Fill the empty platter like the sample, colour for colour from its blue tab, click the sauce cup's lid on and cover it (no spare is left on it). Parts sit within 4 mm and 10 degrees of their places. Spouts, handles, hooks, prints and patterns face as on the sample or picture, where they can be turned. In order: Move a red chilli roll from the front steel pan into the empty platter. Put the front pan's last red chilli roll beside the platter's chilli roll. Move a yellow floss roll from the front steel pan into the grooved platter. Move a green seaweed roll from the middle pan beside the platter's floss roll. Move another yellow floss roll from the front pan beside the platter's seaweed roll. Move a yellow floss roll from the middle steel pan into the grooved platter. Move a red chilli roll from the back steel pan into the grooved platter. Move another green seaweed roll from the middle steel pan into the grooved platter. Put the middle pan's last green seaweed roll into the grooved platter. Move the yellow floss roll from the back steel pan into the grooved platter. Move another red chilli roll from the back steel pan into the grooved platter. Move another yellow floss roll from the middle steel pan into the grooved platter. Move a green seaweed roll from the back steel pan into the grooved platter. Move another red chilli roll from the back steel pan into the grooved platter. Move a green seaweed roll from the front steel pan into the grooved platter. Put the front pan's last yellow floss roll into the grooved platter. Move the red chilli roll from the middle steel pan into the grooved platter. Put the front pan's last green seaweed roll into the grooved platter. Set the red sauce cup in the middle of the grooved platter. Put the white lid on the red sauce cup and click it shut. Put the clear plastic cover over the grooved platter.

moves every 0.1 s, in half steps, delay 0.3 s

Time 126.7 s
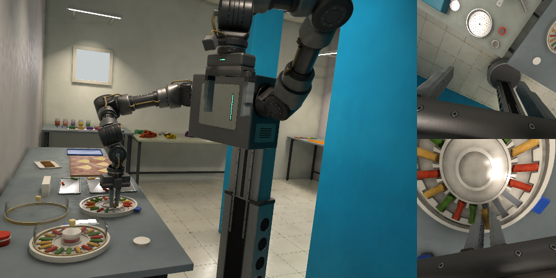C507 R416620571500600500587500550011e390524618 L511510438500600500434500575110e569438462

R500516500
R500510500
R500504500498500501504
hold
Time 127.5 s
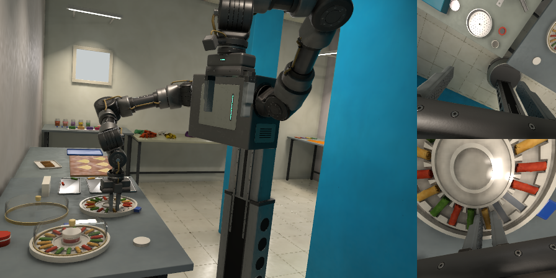C507 R416625571499600499586501550015e390527618 L511510438500600500434500575110e568438462

R496468511500498500500
R487462531500494500500
R474466560500490500500
R465480589500486500500
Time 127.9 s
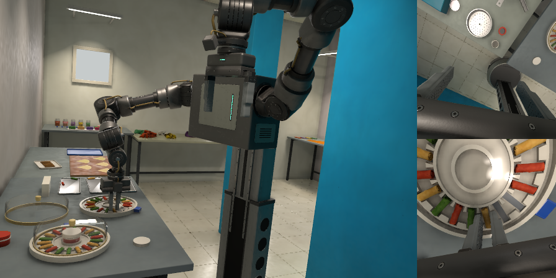C507 R416623571500600500586500550015e390526618 L511510438500600500434500575110e568438462

R459494604500484500505
R457500608500484500500e503474617
R457500608500484500500e512474615
R456498607500484500500
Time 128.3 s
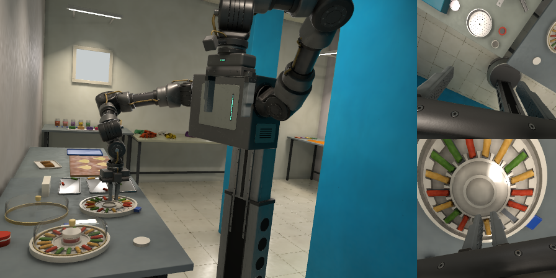C507 R411617582499600500583501556015e388521631 L511511438500600500434500575110e569438462

R457500608500486500500
R456500609500486500500
R457500608500484500500
R454502608500484500500
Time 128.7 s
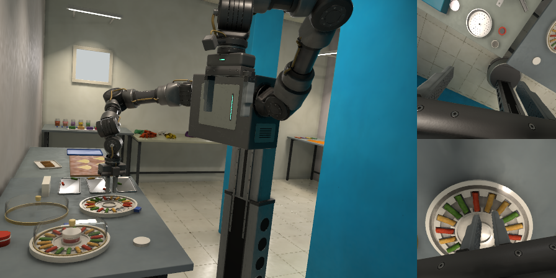C507 R402617605500600500576501565020e390516656 L511510438500600500434500575110e568438462

R461508597500484500500
R467514582500484500500
R476516562501486502500
R482514544501488502500
